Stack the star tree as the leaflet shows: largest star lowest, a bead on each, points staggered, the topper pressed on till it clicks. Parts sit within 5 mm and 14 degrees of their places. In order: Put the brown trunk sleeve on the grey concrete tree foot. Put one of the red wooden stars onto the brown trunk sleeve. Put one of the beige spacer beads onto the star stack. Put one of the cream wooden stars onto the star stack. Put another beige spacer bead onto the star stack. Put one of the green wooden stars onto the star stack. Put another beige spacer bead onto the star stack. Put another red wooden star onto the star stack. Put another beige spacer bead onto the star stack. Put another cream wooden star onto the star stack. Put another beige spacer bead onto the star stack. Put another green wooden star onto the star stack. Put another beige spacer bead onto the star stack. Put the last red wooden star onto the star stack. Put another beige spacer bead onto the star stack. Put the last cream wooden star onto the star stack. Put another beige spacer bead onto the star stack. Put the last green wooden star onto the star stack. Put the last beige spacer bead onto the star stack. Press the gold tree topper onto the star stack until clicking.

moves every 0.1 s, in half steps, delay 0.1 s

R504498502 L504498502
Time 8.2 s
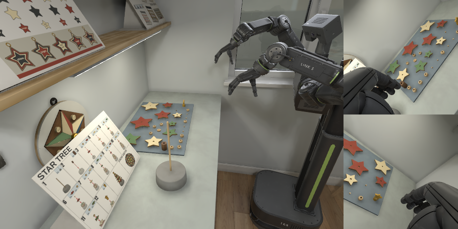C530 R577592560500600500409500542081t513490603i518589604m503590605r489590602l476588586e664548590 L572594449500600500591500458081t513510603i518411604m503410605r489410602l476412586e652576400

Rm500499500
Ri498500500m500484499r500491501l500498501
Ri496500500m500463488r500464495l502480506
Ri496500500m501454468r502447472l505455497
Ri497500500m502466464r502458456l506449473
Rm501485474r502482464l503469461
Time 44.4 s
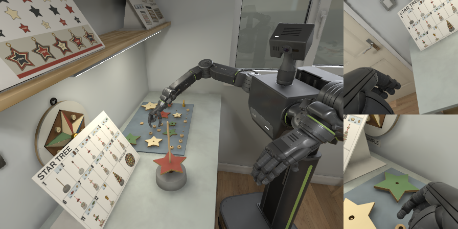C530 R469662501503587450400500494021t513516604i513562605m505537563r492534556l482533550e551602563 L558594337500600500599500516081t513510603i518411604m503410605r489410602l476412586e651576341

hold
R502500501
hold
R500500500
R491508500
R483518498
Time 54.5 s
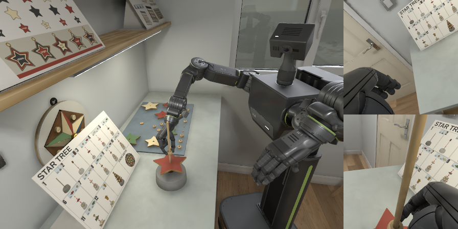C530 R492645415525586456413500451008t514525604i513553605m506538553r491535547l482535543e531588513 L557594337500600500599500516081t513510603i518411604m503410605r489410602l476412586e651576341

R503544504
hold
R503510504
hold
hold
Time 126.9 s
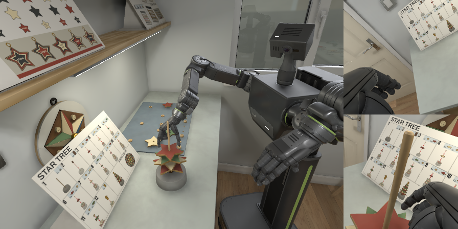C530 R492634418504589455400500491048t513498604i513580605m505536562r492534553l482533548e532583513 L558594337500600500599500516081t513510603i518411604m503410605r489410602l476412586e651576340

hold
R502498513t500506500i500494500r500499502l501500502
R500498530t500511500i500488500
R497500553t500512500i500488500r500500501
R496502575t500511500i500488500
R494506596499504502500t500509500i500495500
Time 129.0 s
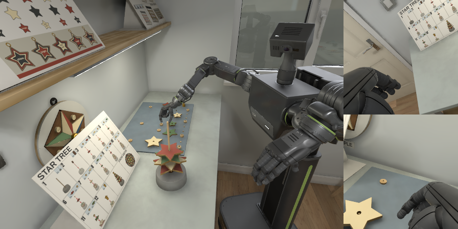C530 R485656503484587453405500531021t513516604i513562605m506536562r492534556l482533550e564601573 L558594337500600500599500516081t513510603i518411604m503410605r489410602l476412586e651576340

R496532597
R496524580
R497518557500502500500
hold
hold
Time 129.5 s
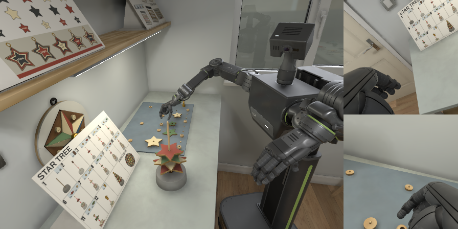C530 R483662521482587453407500537021t513516604i513562605m506536562r492534556l482533550e571605577 L558594337500600500599500516081t513510603i518411604m503410605r489410602l476412586e651576340

hold
R502498501
hold
R499500502
R488512505
R477526508
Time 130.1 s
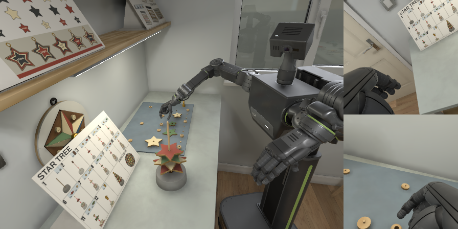C530 R483663522482587454407500537021t513516604i513562605m506536562r492534556l482533550e571605578 L558594337500600500599500516081t513510603i518411604m503410605r489410602l476412586e651576340

R468542513
R469550515
R478550511
R490544506
R499530502
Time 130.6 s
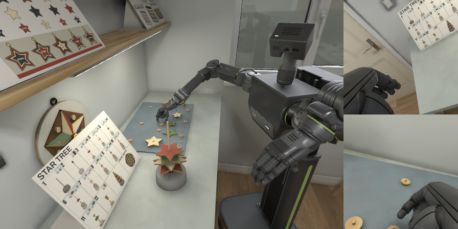C530 R477673524482587453407500536021t513516604i513562605m506536562r492534556l482533550e565607574 L557594337500600500599500516081t513510603i518411604m503410605r489410602l476412586e651576340

R502514501
hold
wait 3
R501500498
hold
hold
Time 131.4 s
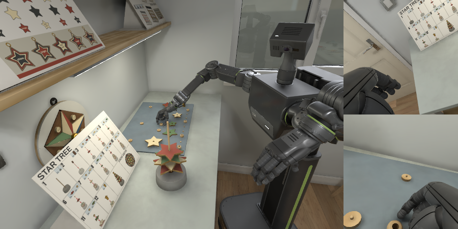C530 R477675524482587454407500537021t513516604i513562605m506536562r492534556l482533550e565607574 L558594337500600500599500516081t513510603i518411604m503410605r489410602l476412586e651576340

hold
Rt500502500i500498500
Rt500505500i500496500
hold
Rt500504500i500496500
Rt500503500i500496500
Rt500503500i500496500
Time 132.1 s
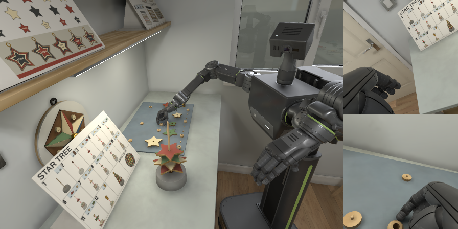C530 R477675524482587454407500537013t513521604i513558605m506536562r492534556l482533550e564607574 L558594337500600500599500516081t513510603i518411604m503410605r489410602l476412586e651576340

Rt500503500i500496500
Rt500503500i500496500
Rt500499500i499500500
Rt500504499i500496499r500500499
Rt500509497i501492497m500500498r500500497l501500498
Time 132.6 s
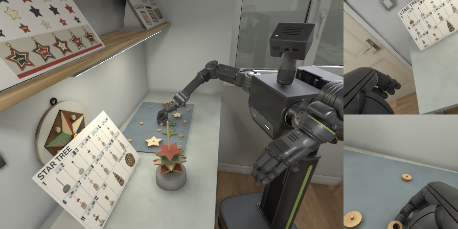C530 R477675524482587454407500537010t513523604i512555605m506536562r492534556l482533550e564607574 L558594337500600500599500516081t513510603i518411604m503410605r489410602l476412586e651576340

Rt501512497i502489497m500500497
Rr500500497l501500498
Rm500500497l501500498
R502496501r500500498
R502484501m500500497r500500498l500500498
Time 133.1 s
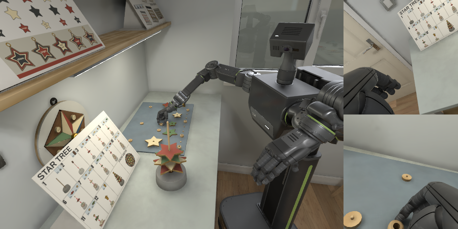C530 R477675524482587454407500537007t513525604i513554605m506536559r492534552l483533547e564607574 L558594337500600500599500516081t513510603i518411604m503410605r489410602l476412586e651576340

R503468499r500500498l500500498
R504448497
R503430490m500500497r500500498l500501498
R507416474499496502500
R508408455500490500500
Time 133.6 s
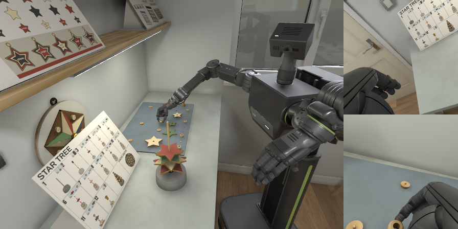C530 R477666523481587454407500537007t513525604i513554605m506536554r492533549l482534544e567605575 L558594337500600500599500516081t513510603i518411604m503410605r489410602l476412586e651576340

R511410429500484500500m500501499r500501499l500501499
R514414410500478500500e475466482
R514418397500472500500e468462476
R515418392500470500500e463460471
R516418389498468499500r499501499e458460464
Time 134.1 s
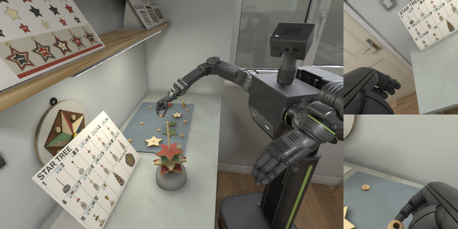C530 R479647506488587452403499523008t513525604i513554605m506537553r492534548l482535543e562598572 L557594337500600500599500516081t513510603i518411604m503410605r489410602l476412586e651576340

R516418389498468499500e456456459
R518420390500468500500
R518420390500468500500
R516418389499468502500
R516418389498468499500
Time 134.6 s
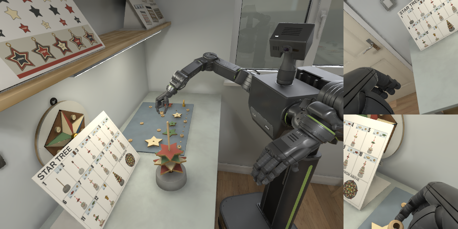C530 R483630482500587450400500500008t513525604i513554605m506537553r491535547l482535543e553589562 L558594337500600500599500516081t513510603i518411604m503410605r489410602l476412586e651576340

R516420389498468499500
R516420389500468500500e458458430
R516420389499468502500e461458425
R516418389499468502500
R516418389497468501500
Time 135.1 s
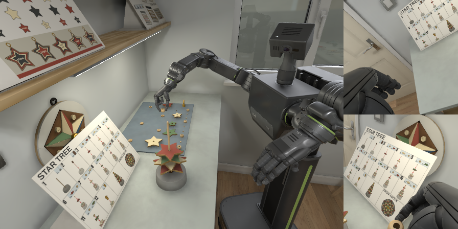C530 R486613458512587452403500477008t513525604i513554605m506537553r491535547l482535543e544580547 L557594337500600500599500516081t513510603i518411604m503410605r489410602l476412586e651576340

R518420390497468501500
R519422388497470501500
R519426388500472500500
R517434391500478500500
R516446398499486502500
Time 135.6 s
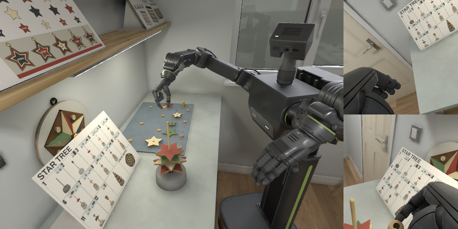C530 R490597434522587456410500456008t513525604i513554605m506537553r491535547l482535543e537575526 L557594337500600500599500516081t513510603i518411604m503410605r489410602l476412586e651576340

R515466413497492501500e494482418
R514488428
R509512448
R507532465
R505542482
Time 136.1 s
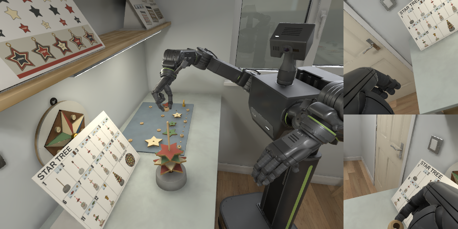C530 R492592417525587457413500451008t513525604i513554605m506537553r491535547l482535543e536573513 L558594337500600500599500516081t513510603i518411604m503410605r489410602l476412586e651576340

R503542495
R504528502
hold
hold
hold
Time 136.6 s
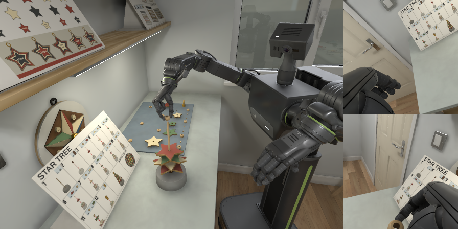C530 R492599415524587456413500451008t513525604i513554605m506537553r491535547l482535543e535575513 L557594337500600500599500516081t513510603i518411604m503410605r489410602l476412586e651576340

hold
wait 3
R503498504t502510497i501489496r500501500
hold
hold
R503504504
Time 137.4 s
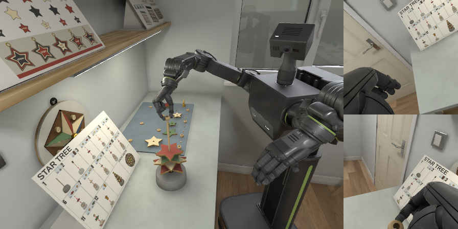C530 R493600415524587456413500451008t513525604i513553605m506537553r491536547l482535543e535575513 L558594337500600500599500516081t513510603i518411604m503410605r489410602l476412586e651576340

R503510504
R503514504
R503514504
R501512503
R502512501
